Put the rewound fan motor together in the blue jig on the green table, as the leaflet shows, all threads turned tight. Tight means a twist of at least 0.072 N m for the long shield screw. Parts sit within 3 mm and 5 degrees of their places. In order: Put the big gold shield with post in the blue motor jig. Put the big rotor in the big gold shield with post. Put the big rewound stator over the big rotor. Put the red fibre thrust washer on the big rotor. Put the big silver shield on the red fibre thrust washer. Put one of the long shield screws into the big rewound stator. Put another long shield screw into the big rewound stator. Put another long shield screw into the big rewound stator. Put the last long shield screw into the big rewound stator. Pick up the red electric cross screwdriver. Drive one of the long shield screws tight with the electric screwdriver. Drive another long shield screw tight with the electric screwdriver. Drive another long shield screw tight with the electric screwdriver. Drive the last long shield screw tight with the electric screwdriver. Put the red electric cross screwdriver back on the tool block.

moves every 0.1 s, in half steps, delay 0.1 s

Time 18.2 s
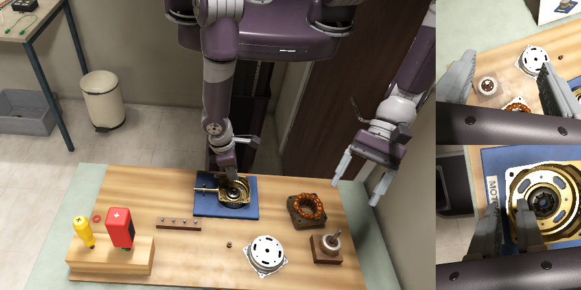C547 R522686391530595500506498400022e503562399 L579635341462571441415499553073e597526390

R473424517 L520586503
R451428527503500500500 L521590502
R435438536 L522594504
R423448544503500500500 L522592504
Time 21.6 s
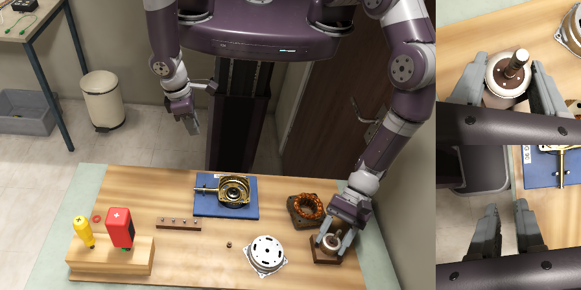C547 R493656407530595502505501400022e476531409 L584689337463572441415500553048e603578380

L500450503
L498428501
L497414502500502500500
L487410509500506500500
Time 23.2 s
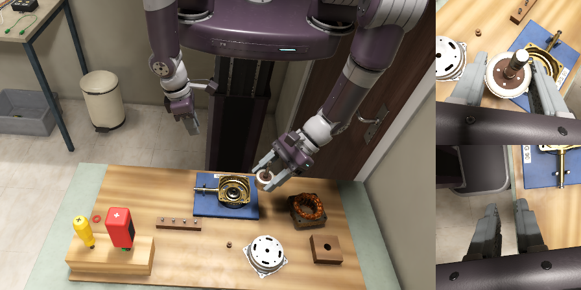C547 R493656407530595502505501400022e476531409 L538662367437572470457499590048e574550381

L426530554500528503500
L450550537501520502500
L475566520500512500500
L493560507
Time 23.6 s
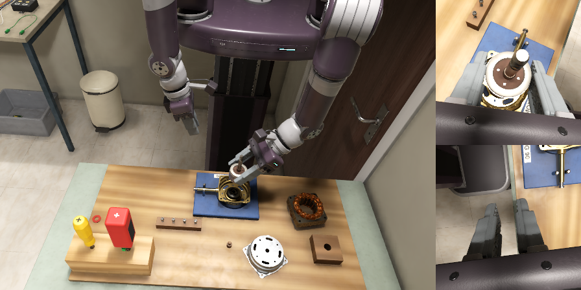C547 R492656407530595502505500400022e476531409 L521671378432572485477499597048e561558383

L500542503e497548492
L502520503
L502504503
hold
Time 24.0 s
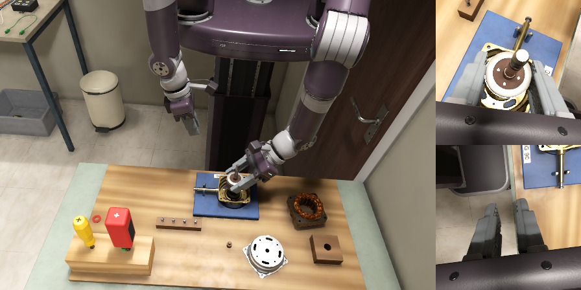C547 R493656406530595502505500400022e476531409 L521680378432572485478499597048e559569382

hold
L503498500
L506502501
L507506503
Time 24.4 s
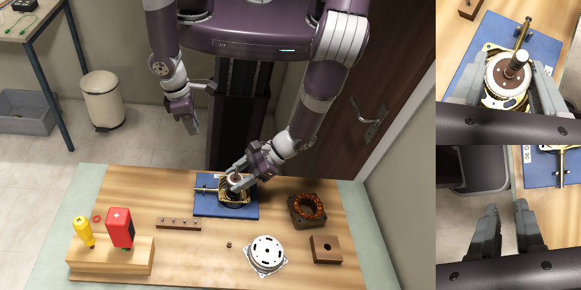C547 R493656407530595502505500400022e476531409 L521680378432572485478499597048e559569382

L504506502
L501506502
L501508502
L501508502
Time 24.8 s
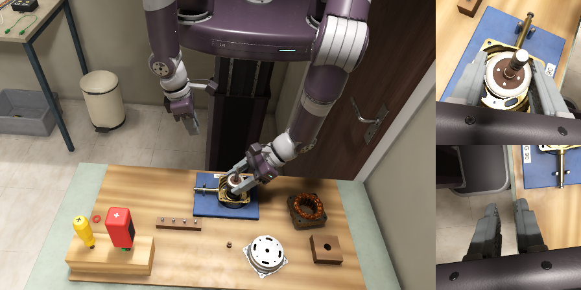C547 R493656407530595502505500400022e476531409 L521682378432572485478499597048e560571381

L501506502
L501506502
L502508503
L502506503
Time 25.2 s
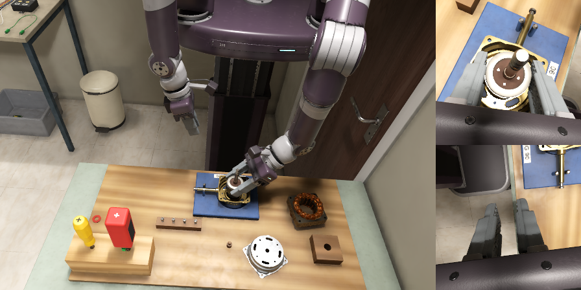C547 R493656407530595502505500400022e476531409 L521685378432572485478499597048e560573382

hold
L501496502
hold
hold
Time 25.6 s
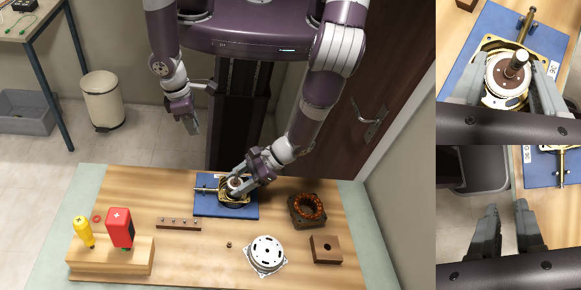C547 R493656407530595502505500400022e476531409 L522685378432572485478499597048e560574382

hold
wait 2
L501498502500500500523
hold
hold
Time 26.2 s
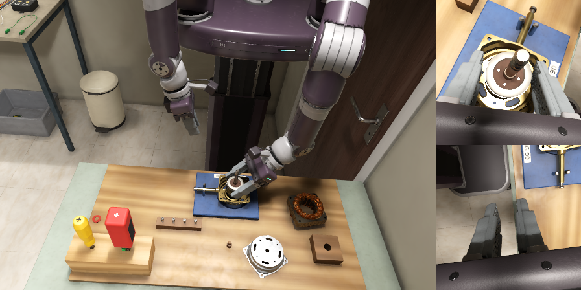C547 R493656407530595502505500400022e476531409 L521685378432572485478499597070e560574382

hold
L500492503
L500472503
R504492502 L503450505
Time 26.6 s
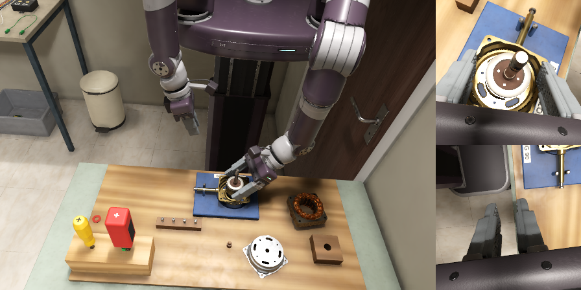C547 R493656407530595502505501400022e476531409 L521684378432572485477499597072e560573382

R512474499499500498500 L511432509500504500500
R528464490499498496511 L523424518500510500500
R560482475500498490500 L545428532500520500500
R587506461502496486509 L564438546500528500500
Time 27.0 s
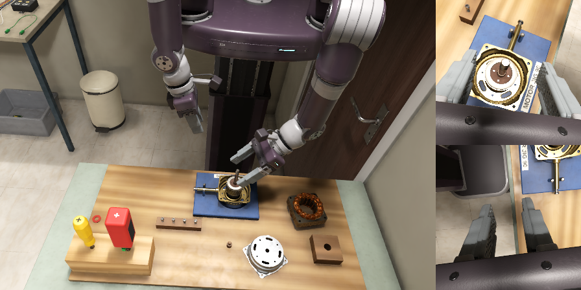C547 R497651405532595502506500400033e478527409 L525669381432572488482500598072e562560381

R598520456503496483500 L574444550501532502500
R600524454502496482509 L577446554501534502500
R600526454501496480500 L579446557501536502500
R598526458501496480509 L579446560502536499500
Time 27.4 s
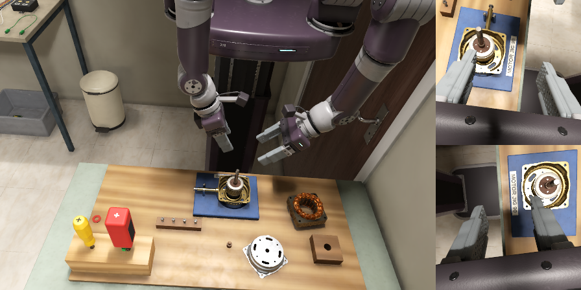C547 R518656395542590506509502400051e491534400 L541656392430572504506500600072e579547381

R596524459499496481500 L577448561502536499500
R595524458499496481510 L575448558502536499500
R595524455500496483500 L574450553503534500500
R595526455500498483509 L568454548503530500500
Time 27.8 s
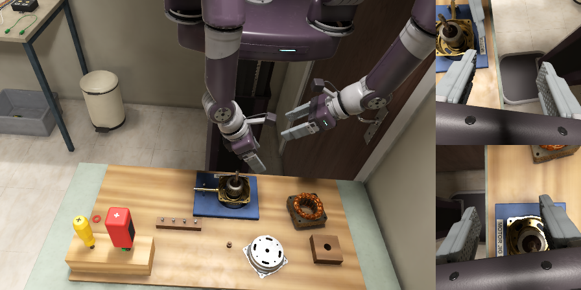C547 R539662385553584508513502401070e503544394 L558644404434572521531501595072e596535386

R595526455501498480500 L552466539503524498500
R594524456501496480509 L532478529503518498500
R592524457500496483500 L513488515
R586524459500498483506 L502496506
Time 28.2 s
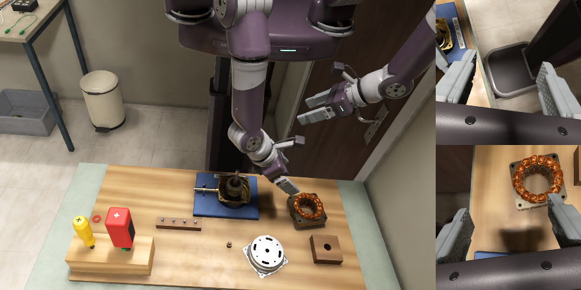C547 R561668375563577512516502401088e513557390 L568638410438572531545500589072e604527391

R574528466499498484500
R555534474499498488500
R530536484500500493500
R513532494
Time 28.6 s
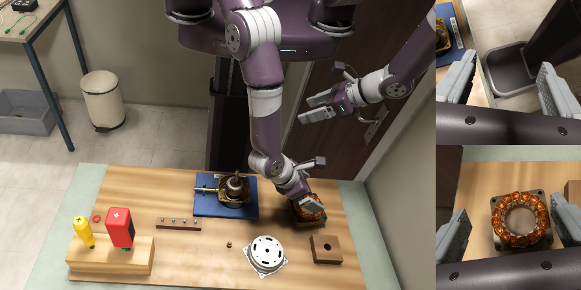C547 R575675369569571514519501402094e520572389 L568638411438571532545499589072e604527391

R502516499498502497500
hold
hold
hold
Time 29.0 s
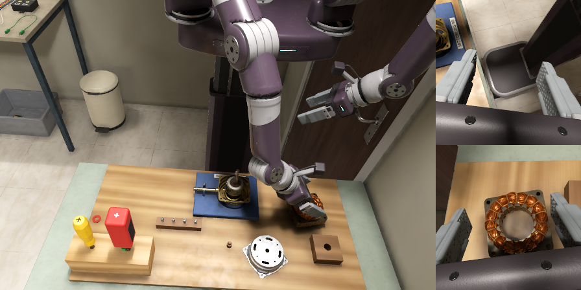C547 R576679368570570514518501402094e520578389 L568638411438571532545499589072e604527391

R500512497
R502524496
R500528497
R502528499498502501500
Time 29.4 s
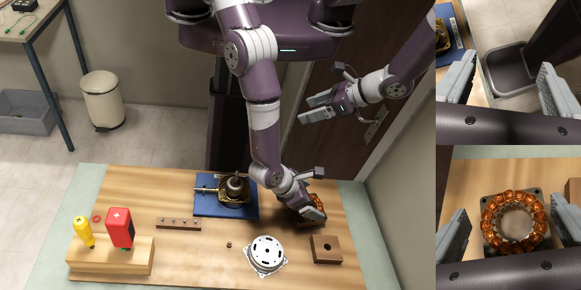C547 R577683367570570514518501402094e520581389 L568638411438571532545499589072e604527391

R500530500
R500530503
R500528503
R500524503
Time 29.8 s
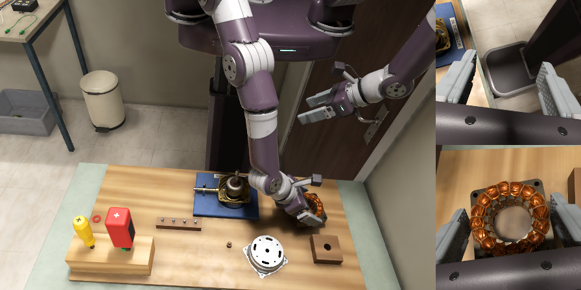C547 R577690367570570513518501402094e520589390 L568638411438571532545499589072e604527391

R498512501
hold
hold
R497500502499500498490
R498500504499500498490
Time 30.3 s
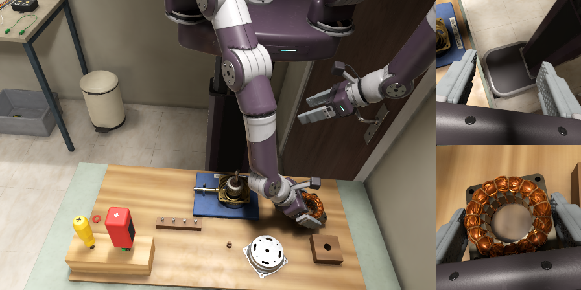C547 R578692366570570513518500402094e520592391 L568638411438571532545499589072e604527391

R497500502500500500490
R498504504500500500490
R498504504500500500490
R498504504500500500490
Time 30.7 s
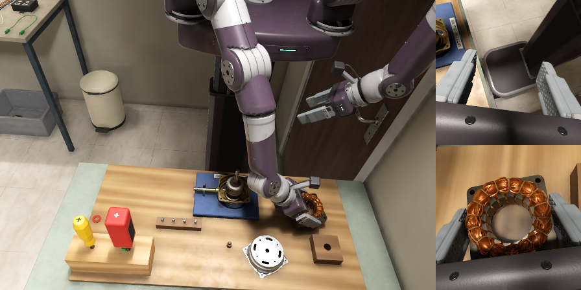C547 R578692366571570513518500402091e520592391 L568638411438571532545499589072e604527391

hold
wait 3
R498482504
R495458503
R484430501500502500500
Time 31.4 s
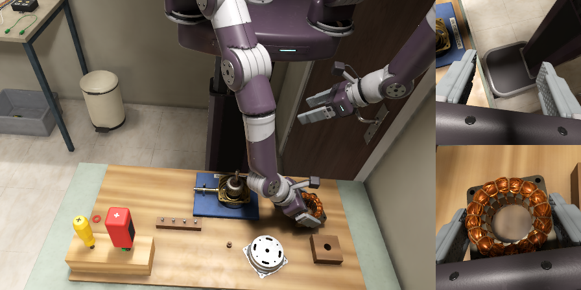C547 R577691367570570513518500402091e520591390 L568638411438571532545499589072e604527391

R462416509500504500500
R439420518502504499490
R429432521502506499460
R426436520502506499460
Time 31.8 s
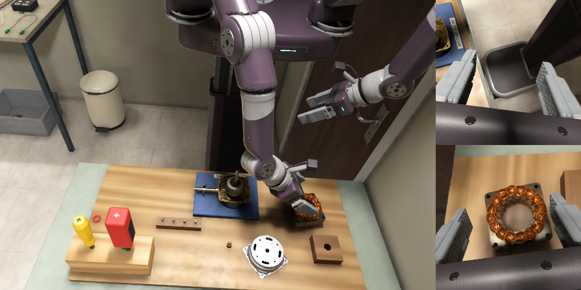C547 R570676368571570510514499401093e516572389 L568638411438571532545499589072e604527391

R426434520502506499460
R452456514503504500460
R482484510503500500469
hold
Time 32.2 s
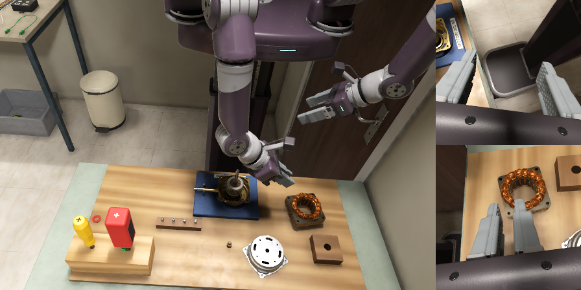C547 R556664371571570506509500400013e507558389 L568638411438571532545499589072e605527391

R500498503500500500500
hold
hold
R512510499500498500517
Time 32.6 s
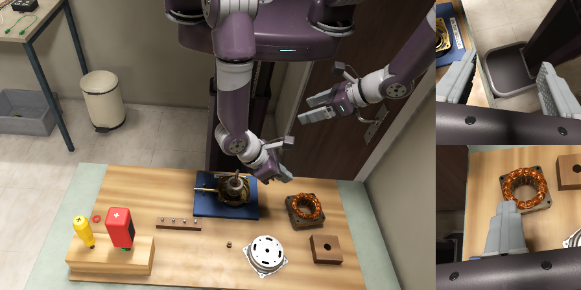C547 R556663372571570506509500400000e507557389 L568638411438571532545499589072e604527391

R527522493500496500540
R541536488500494500540
R552546488498492501540
R556548485498492501540
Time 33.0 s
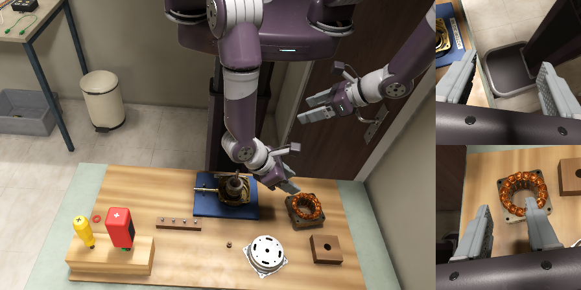C547 R561668370571570509512501401040e511564388 L568638411438571532545499589072e604527391

R551544486497492500526
R539534490497494500500
R525522494
R512510496499500498500
